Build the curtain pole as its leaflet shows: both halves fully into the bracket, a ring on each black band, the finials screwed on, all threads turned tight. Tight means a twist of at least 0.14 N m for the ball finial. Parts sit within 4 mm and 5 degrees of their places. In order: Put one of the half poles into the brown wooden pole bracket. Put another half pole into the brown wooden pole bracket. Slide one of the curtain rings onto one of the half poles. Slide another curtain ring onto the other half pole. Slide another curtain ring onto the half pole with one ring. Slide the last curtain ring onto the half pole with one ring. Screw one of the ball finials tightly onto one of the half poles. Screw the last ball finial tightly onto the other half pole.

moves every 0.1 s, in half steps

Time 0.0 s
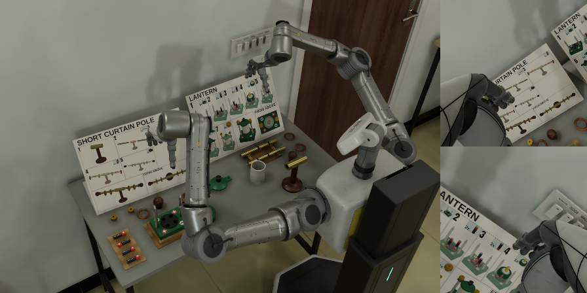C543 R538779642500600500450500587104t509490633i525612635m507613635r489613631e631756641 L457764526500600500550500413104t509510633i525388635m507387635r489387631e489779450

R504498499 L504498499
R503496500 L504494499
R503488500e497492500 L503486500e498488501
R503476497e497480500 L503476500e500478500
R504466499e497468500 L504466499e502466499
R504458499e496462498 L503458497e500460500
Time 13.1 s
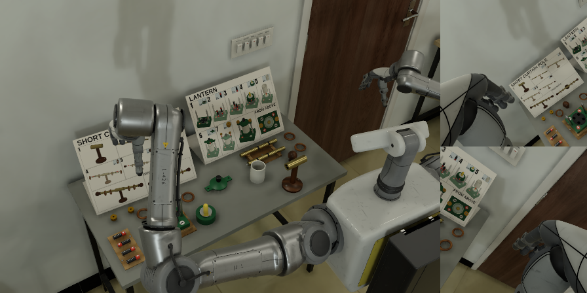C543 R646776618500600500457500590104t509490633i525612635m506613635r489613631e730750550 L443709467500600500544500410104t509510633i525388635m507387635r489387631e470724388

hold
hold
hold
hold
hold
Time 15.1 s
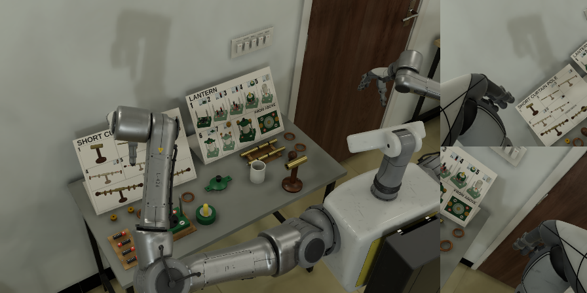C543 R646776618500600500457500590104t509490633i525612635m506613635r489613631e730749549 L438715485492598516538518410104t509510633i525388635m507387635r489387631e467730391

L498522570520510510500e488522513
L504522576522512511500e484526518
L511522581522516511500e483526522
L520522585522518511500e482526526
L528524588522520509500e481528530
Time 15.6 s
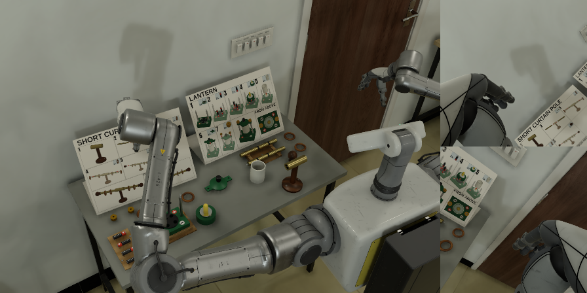C543 R646776618500600500457500590104t509490633i525612635m506613635r489613631e730749549 L440722508486592535523538410104t509510633i525388635m507387635r489387631e463735396

L534530588522520504500e480532532
L538544582518516497500e478538537
L542564575508510486500e475546549
L548586571497502474500e471560562
L556602569488496465500e470564577
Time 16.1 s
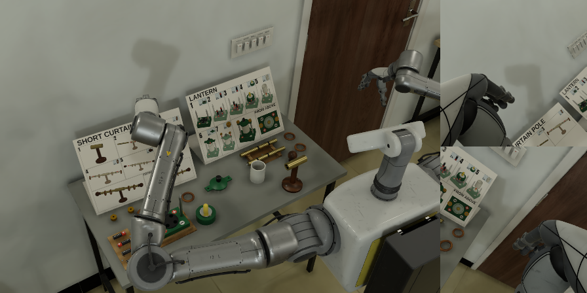C543 R646776618500600500457500590104t509490633i525612635m506613635r489613631e730749549 L451738529500591541521541411104t509510633i525388635m507387635r489387631e457745407

L568608571480492463500e471562587
L582604573476490463500e477552604
L597594573471490470500e482544609
L608580570472490477500e488534622
L614568566473490486500e496520624
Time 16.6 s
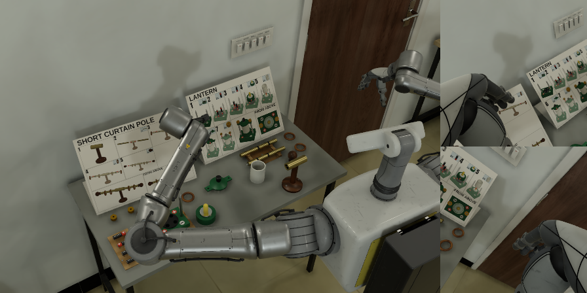C543 R646776618500600500457500590104t509490633i525612635m506613635r489613631e730749549 L475763547522596519536510407104t509510633i525388635m506387635r489387631e452757433

L614554559475492492500e503504622
L610544550477492499500e508492613
L605538540480490504500e513486608
L596526533484490510500e520476606
L589520525488492513500e523472597
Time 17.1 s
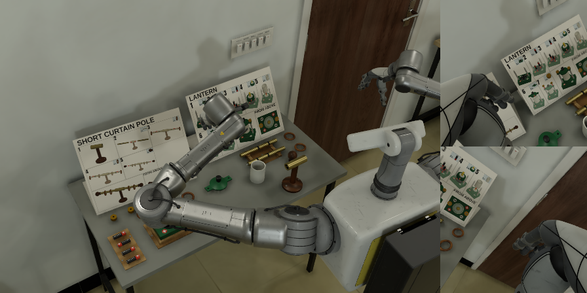C543 R646776618500600500457500590104t509490633i525612635m506613635r489613631e730749549 L502773558518598503544495411104t509510633i525388635m507387635r489387631e455754462

L578516519491492516500e525470589
L567512514493492517500e525468576
L555506510497492516500e525466564
L544504505498494514500e524472553
L535502502500496513500e519480541
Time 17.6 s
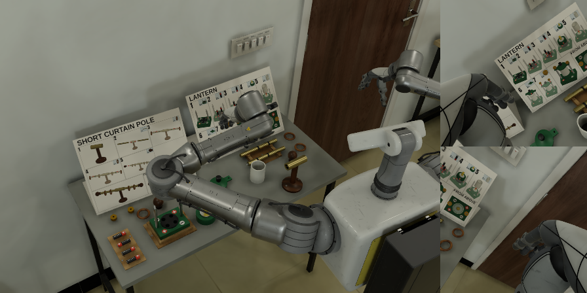C543 R646776618500600500457500590104t509490633i525612635m506613635r489613631e730749549 L517776562504600500551497414104t509510633i525388635m506387635r489387631e461746480

L525502501499496510500e515482532
L516500501500496506500e512484522
L509498498
L505498497
hold
hold
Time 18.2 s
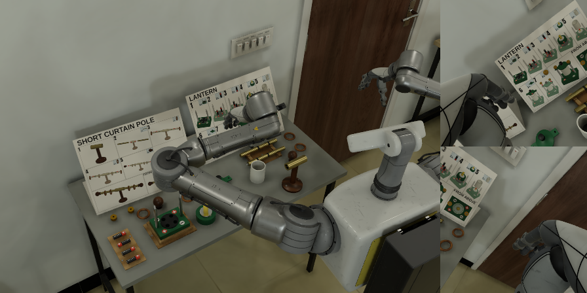C543 R646776618500600500457500590104t509490633i525612635m506613635r489613631e730749549 L520776562500600500553500415104t509510633i525388635m506387635r489387631e464743485

hold
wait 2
L500498494
hold
L497496495
hold
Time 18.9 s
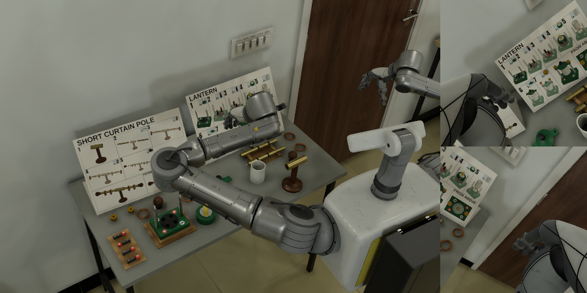C543 R646776618500600500457500590104t509490633i525612635m506613635r489613631e730749549 L520776562500600500553499415104t509510633i525388635m506387635r489387631e464743485

L499498498
hold
Lr500501500
Lr499519501
Lr499551488
Li501500500r500566456
Lr501548446
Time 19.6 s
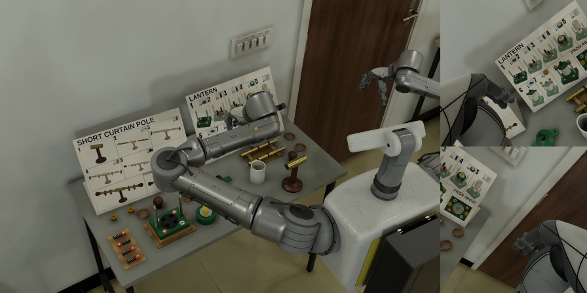C543 R646776618500600500457500590104t509490633i525612635m506613635r489613631e730749549 L520776562501600500553499415104t509510633i525388635m506387635r488438618e464743485

Lr502519458
hold
Lr501501493
Lr500499495
Rr500499500
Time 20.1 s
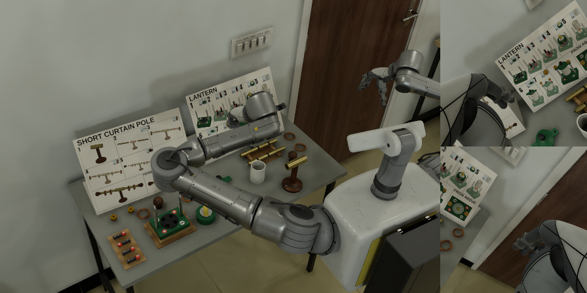C543 R646776618500600500457500590104t509490633i525612635m506613635r489613631e730749549 L520776562500600500553499415104t509510633i526388635m507387635r490458574e464743485

Rr499481501
Ri501500500r499449488 Lr500500499
Rr500434456
Rr501452446
Rr502481458
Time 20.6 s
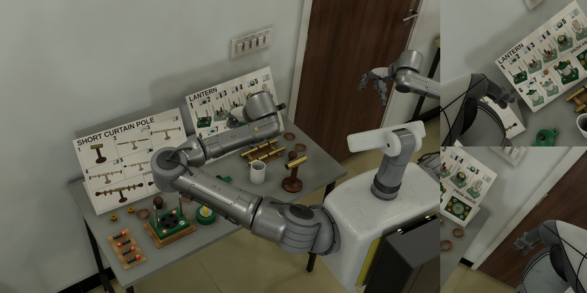C543 R646776618500600500457500590104t509490633i526612635m506613635r488545593e730749549 L520776562500600500553499415104t509510633i526388635m506387635r489457571e464743485

hold
Rr501499493
Rr500501495 L501500498t500497501i500502501m500501500
L505510506t501493501i500505501m500505500
L509524517t502490501i500509501m500508500
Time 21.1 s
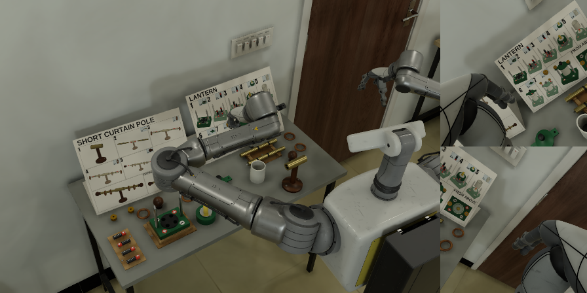C543 R646776618500600500457500590104t509490633i526612635m506613635r489543572e730749549 L521777563500600500553500415101t509507634i526391636m506389635r489457571e464743486

Rr500500499 L517540532t502489500i500509500m500510500
L524552545498500499500t501491499m500511500
L531566555t501491500m500511500
L535578565498500499500t501491500i500502498m500511500
L539588572499500498500t502490500i500506499m500511500
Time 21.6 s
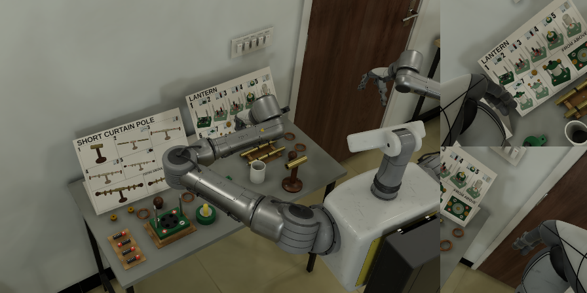C543 R646776618500600500457500590104t509490633i526612635m506613635r489543571e730749549 L527792575501600497553497415072t512492634i526401636m506406635r489457571e472753498

L539592577t502490500i500509500m500511500e553554558
L541592577501502498500t502490500i500510500m500511500e560552558
L541590577501502498500t502491500i500511500m500511500e563550555
L541592577499500498500t501492500i500511500m500505500e568552552
L541592577t500498500i500511500m500505500e576550552
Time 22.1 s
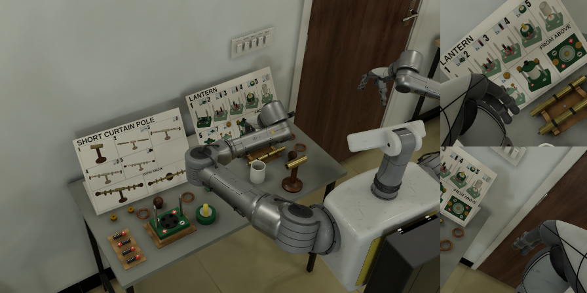C543 R646776618500600500457500590104t509490633i526612635m506613635r489543571e730749549 L538816596503600494552493415042t514477634i526416635m506422635r489457571e487765512

L541586573501500498500t500498500i500505500e576546546
L536580567t500498500i500505500e576544540
L529568557502500499500t500494499m500503499r500500499e569536534
L524554545502500499500t500501500i500501500m501500500r499500500
L517538532t500499500i500501500m500501500r499500500
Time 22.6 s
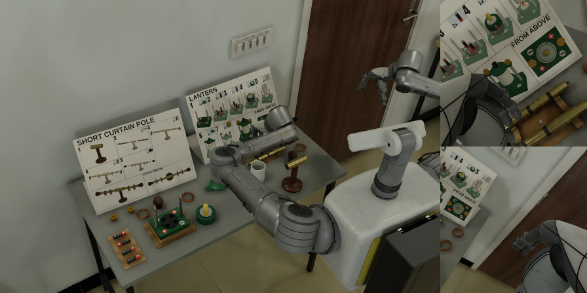C543 R646776618500600500457500590104t509490633i526612635m506613635r489543571e730749549 L548835613504600492552491415032t515473634i526424635m507425635r489457571e505775522

L512526522t500501501m500499501r500500501
L505514512502500501500m500499500
L501504502
hold
hold
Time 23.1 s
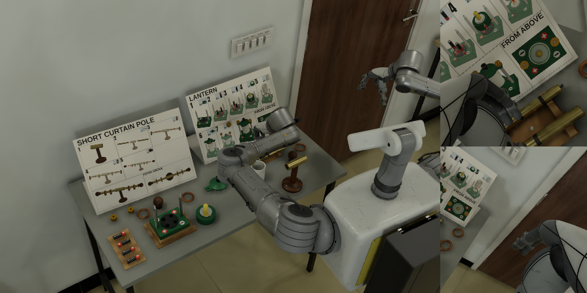C543 R646776618500600500457500590104t509490633i526612635m506613635r489543571e730749549 L549839616504600493552492415033t514474635i526425635m507424635r489457572e510777523

L501512496501500498500
L502528494
L502540492
L502542494
L502540494
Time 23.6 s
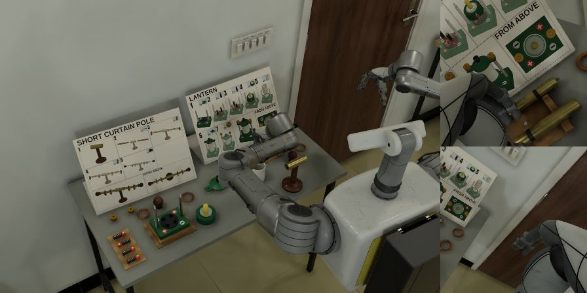C543 R646776618500600500457500590104t509490633i526612635m506613635r489543571e730749549 L550847616504600493552491415033t515474635i526425635m507424635r489457572e512781522

L502532494
L499522496
L501514496
L499508496
Le505496504
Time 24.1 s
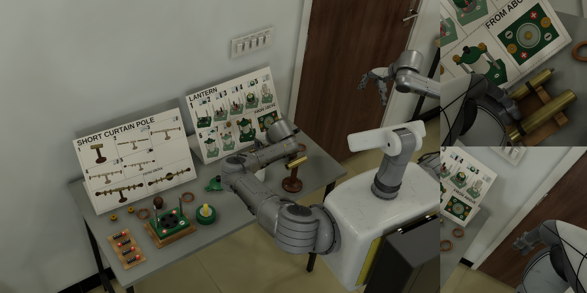C543 R646776618500600500457500590104t509490633i526612635m506613635r489543571e730749549 L550853615504600493552491415033t515474635i526425635m507424635r489457572e513785522

hold
hold
Rt501504501i500498501m500498500 Lt501497500i500502500m500501501
Rt501507501i500494501m500495500 Lt501494500i500505500m500504501
Rt502510500i500491500m500492500 Li500505500m500505500
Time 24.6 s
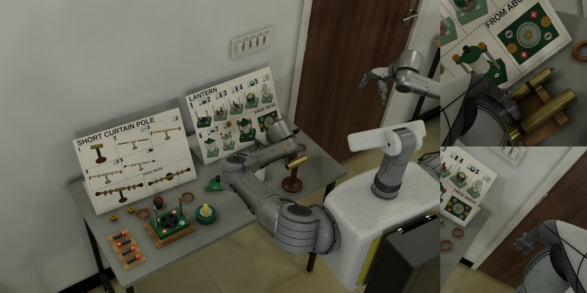C543 R646776618500600500457500590100t509494634i526609636m506611635r489543571e730749549 L550853615504600493552492415029t515471635i526427636m507426636r489457572e513784522

Rt502510500i500491500m500490500 Lt501495500i500505500m500506500
Rt502510500m500489500 Lt501495500i500505500m500506500
Rt502510500i500495499m500489500 Lt501495500i500505500m500505500
Rt502511500i500493499m500489500 Lt501495500i500506500m500506500
Rt502511500i500491500m500489500 Lt500498499i500501499m500502499
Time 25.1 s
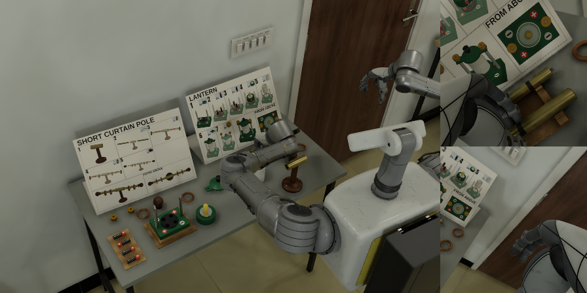C543 R646776618500600500457500590069t512510634i526597635m506594635r489543571e730749549 L550853615504600493552491415016t516466635i526433636m507433636r489457572e513784522

Rt502510500i500490500m500489500 Lt501491497i499504498m500505498r500500498
Rt502510500i500489500m500489500 Lt502482494i499507497m499507496r500500497
Rt501509500i500489500m500489500 Lt502477492i498510497m499510495r500500497
Ri500489500m500495500 Lt502478492r500500497
Rt500502500i500495500m500495500 Lt502479493i498510497r500500497
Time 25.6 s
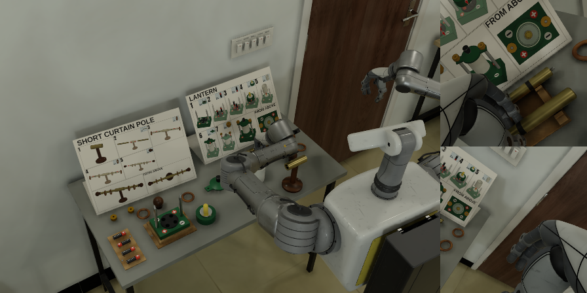C543 R646776618500600500457500590039t514524634i526580636m506578635r489543571e730749549 L550853615504600493552491415013t516464634i525434635m506435635r489457568e513784522

Rt500502500i500495500 Lt502479493r500500497
Rt500503499m500496499 Lt502479493r500500497
Rt500499500i500498500m500499500 Lt502479493r500499497
Rt500501500i500498500m500499500 Lt502479492r500499497
Rt500499501i500501500m500501501 Lt502479492r500499497
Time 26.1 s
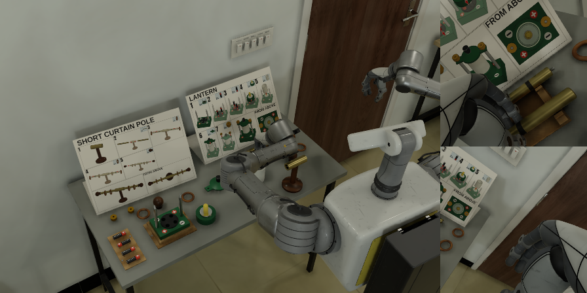C543 R646776618500600500457500590034t514525634i526575636m506575635r489543571e730749549 L550853615505600493552491415013t516464634i525434635m506435635r489456563e513784522

Ri500501500 Lt501479492
Ri500501500 Lt501479493r500499498
Lt501479493
Lt501479493r500498499
Lt501479493
Lt501479492
L501496498t501479492
L501488498t501479492
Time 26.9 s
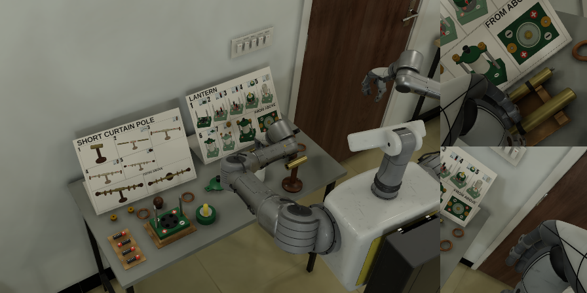C543 R646776618500600500457500590034t514525634i526576636m506575636r489543571e730749549 L550853615505600493552491415013t516464634i525434635m506434635r489453560e513784522

R497498497 L499478498t501479493
R486506498 L499468498t501479493
R471516500 L499462496t501479493
R453526503498498499500 L496452493t501479492
R438534504 L488442484t500479492
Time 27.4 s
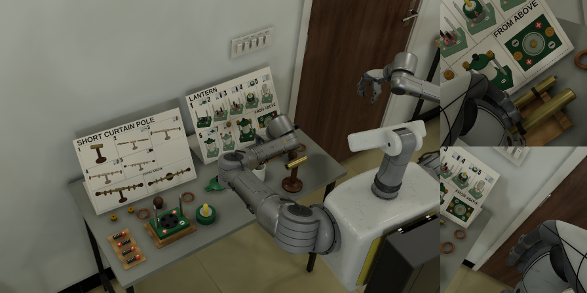C543 R641780619500600499456501590034t514525634i526576636m506575636r489543571e727754553 L550845615504600493552492415013t516464634i525434635m506435635r489453560e510780522

R421544505499498498500 L478438468500500500500t500479492e457470489
R408552506499498498500 L466434452t500479492e441466480
R400558507497496497500 L456424439500500500500t500479492e426462467
R396560506496496499500 L449416426502500501500t500479492e420460459
R393562507498496499500 L449420412501500502500t500480492m500509496e418464448
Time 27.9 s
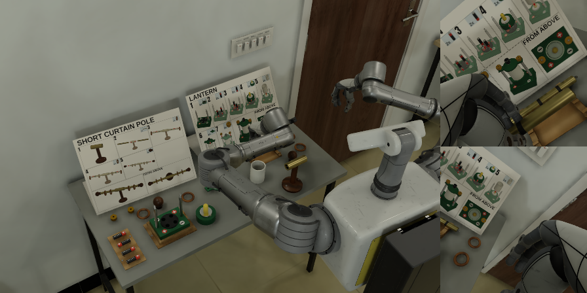C543 R618794622502600496454505589034t514525634i526576636m506576636r489543571e707769568 L541827603504600495552494415013t516464634i525434635m506435635r489453560e493772515

R393562507498496499500 L449430399t500480492e420470440
R395562508499498498500 L455450386499500502500t500480492e421478430
R393564509499498498500 L460468377501500502500t500480493e426486426
R393564509498496499500 L466486371501500502500t500480493e434496421
R395564510498496499500 L476498374501500502500t500480493e445504425
